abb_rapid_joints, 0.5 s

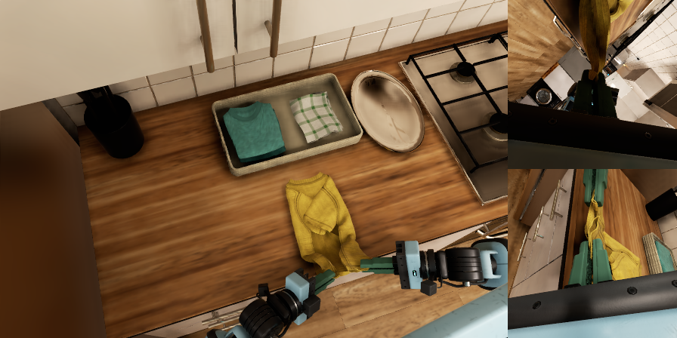R joints 89 45 -61 130 -114 41 133, 457 -9 996, 33 86 -39, 60 13 79, 4. L joints 84 58 -55 128 -84 38 -76, 458 86 998, 26 -89 -39, 59 -17 79, 4. Torso joints 375. Base. Camera 358 306 1944, 40 -13 -91, -29 -96 1
T_ROB_R: MoveAbsJ [88.9,45.2,-61.4,129.7,-113.8,41.2,132.6], vmax, fine, tool0;
T_ROB_R: g_MoveTo 4.1;
T_ROB_L: MoveAbsJ [84.5,58.4,-54.7,127.8,-84.4,38.4,-76.4], vmax, fine, tool0;
T_ROB_L: g_MoveTo 4.2;
Set_torso [375.4];
Set_base [0.0,0.0,0.0];

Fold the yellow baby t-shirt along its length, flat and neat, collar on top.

T_ROB_R: MoveAbsJ [92.9,42.7,-58.5,121.5,-95.1,45.8,134.2], vmax, fine, tool0;
T_ROB_R: g_MoveTo 1.7;
T_ROB_L: MoveAbsJ [90.7,54.7,-55.0,119.9,-72.7,46.5,-68.6], vmax, fine, tool0;
T_ROB_L: g_MoveTo 1.5;
